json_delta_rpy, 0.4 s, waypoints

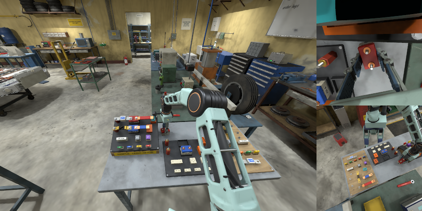R 545 328 39, 0 0 -100, 80 60 0, 41. Base. Camera 1 168 690, 75 30 -59, 37 -93 0

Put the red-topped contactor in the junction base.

{"arm": {"position": {"x": -13.0, "y": -43.7, "z": 39.7}, "rotation": {"roll": 0.0, "pitch": -0.1, "yaw": -3.5}, "grip": 0.23}}
